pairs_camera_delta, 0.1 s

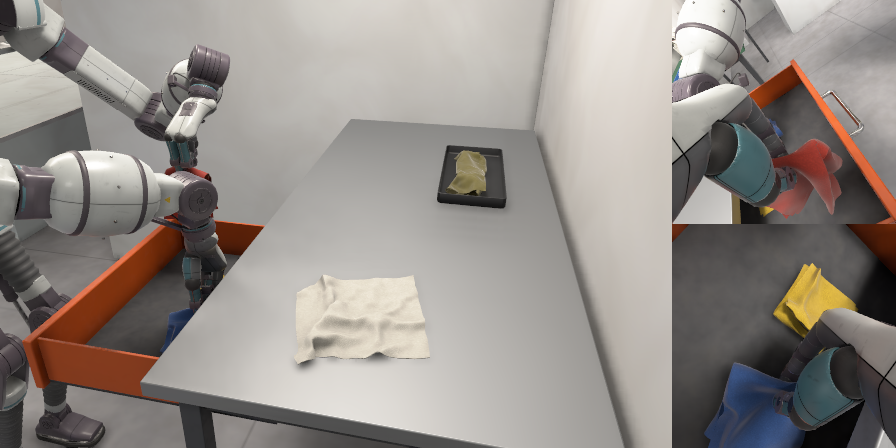R -276 181 1128, -3 99 -12, 25 13 96, 0, tips 22 50 151, 25 70 153, 9 56 79. L -344 -121 1280, 0 90 44, 23 -42 88, 0, tips 23 -49 151, 25 -70 153, 9 -56 78. Base. Camera 1435, 0 -90 -44

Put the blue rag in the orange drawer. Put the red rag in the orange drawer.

R: position x=+4 y=+3 z=+10 rotation rx=+0.0 ry=-0.1 rz=+0.2 thumb thumb_x=+2 thumb_y=+16 thumb_z=-6 index index_x=+3 index_y=-18 index_z=-7 middle middle_x=+0 middle_y=+0 middle_z=+0 | L: position x=+0 y=+0 z=+0 thumb thumb_x=+1 thumb_y=-17 thumb_z=-6 index index_x=+3 index_y=+16 index_z=-6 middle middle_x=+0 middle_y=+1 middle_z=+1 | base forward=+0 left=+0 turn_left=+0.0
